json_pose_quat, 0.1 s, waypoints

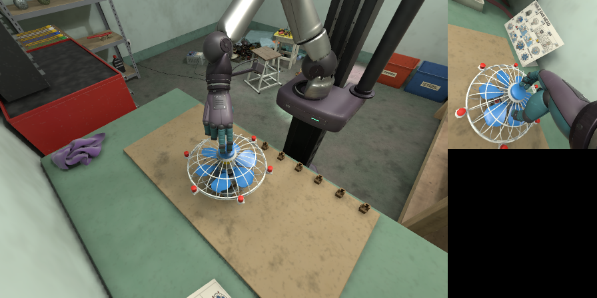R 516 -25 204, 2 1 -100, 71 70 2, 60, tips 15 9 124, 24 84 125, 6 84 125, -10 40 66, -22 40 59. Base. Camera 795 263 626, -45 -48 -76, -70 71 -3
{"arm": {"position": [0.516, -0.025, 0.204], "rotation": [0.007, 0.385, 0.923, 0.010], "gripper": 0.060, "thumb": [0.015, 0.009, 0.124], "index": [0.024, 0.084, 0.125], "middle": [0.006, 0.084, 0.125], "ring": [-0.010, 0.040, 0.066], "little": [-0.022, 0.040, 0.059]}, "base": [0.000, 0.000, 0.000]}

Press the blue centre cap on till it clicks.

{"arm": {"position": [0.503, -0.036, 0.195], "rotation": [0.001, 0.384, 0.923, 0.002], "gripper": 0.061, "thumb": [0.015, 0.008, 0.124], "index": [0.024, 0.085, 0.125], "middle": [0.006, 0.085, 0.125], "little": [-0.021, 0.039, 0.060]}}
